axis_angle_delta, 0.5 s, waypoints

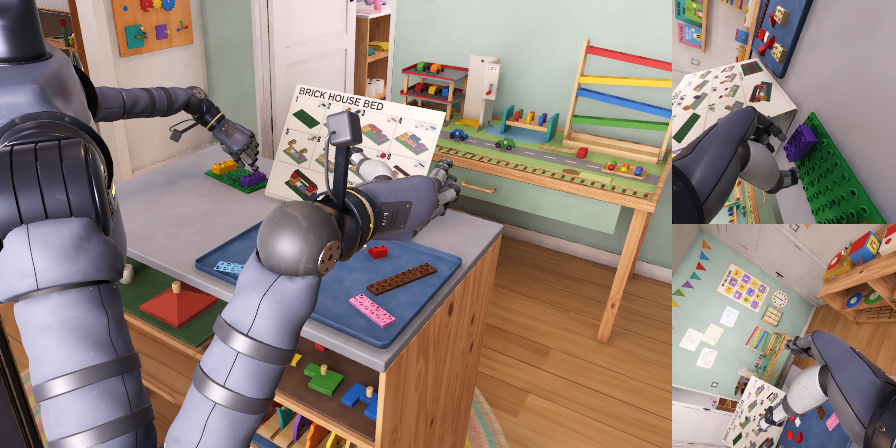R 443 -242 1174, 40 92 3, 90 -39 -19, 96, tips 15 -12 123, 21 106 124, 4 106 125, -13 107 122, -28 104 102. L 484 611 832, 45 18 -87, -39 92 -1, 27, tips 15 -18 124, 15 -76 125, 6 -44 71, -10 -41 62, -22 -39 57. Base. Camera 123 -782 1421, 36 80 -47, 92 -40 2

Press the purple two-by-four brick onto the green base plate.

right position: 0.0 0.0 0.0; rotation: 0.21 -0.73 0.66 0.1
left position: -0.4 1.5 -0.9; rotation: -0.37 0.93 0.00 21.6; gripper: 2.7; thumb: 0.0 0.0 0.0; middle: 0.0 0.0 0.4; ring: 0.0 0.0 0.3; little: 0.1 -0.1 0.2
base: 0.0 0.0 0.0
